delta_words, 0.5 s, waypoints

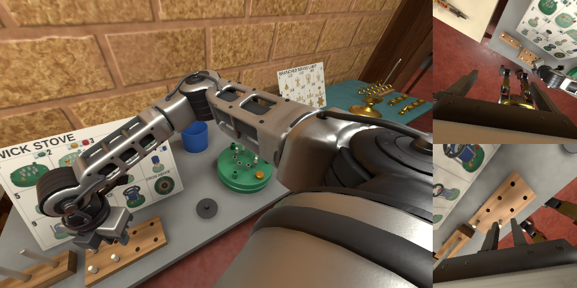R -240 439 149, 0 100 0, 100 0 -6, 26. L -399 85 12, -1 100 0, 70 1 72, 110. Base. Head -46 41. Camera 542, 0 66 75, 100 0 0

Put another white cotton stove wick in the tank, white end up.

R left 22 down 9 near 22 tipaway 0 L right 0 B500500500 E500500
